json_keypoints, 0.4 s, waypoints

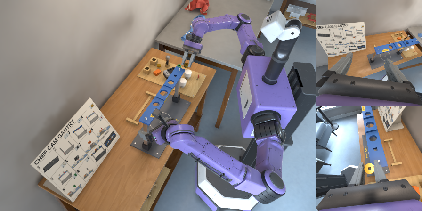R 418 -209 273, 27 64 -72, 92 -39 -1, 29. L 550 314 407, 51 -57 -64, -75 -67 0, 94. Camera 488 899 1269, 5 -63 -78, -100 -9 1
{"right": {"points": [385.9, -285.6, 359.9, 395.6, -199.5, 273.3, 440.5, -218.7, 273.0]}, "left": {"points": [488.5, 382.6, 484.6, 507.3, 276.3, 407.2, 592.2, 352.3, 407.3]}}

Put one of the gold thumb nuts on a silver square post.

{"right": {"points": [465.8, -129.7, 425.0, 499.4, -52.9, 338.5, 516.7, -63.0, 338.6]}, "left": {"points": [488.3, 383.1, 484.3, 507.2, 276.7, 406.9, 592.0, 352.9, 407.0]}}
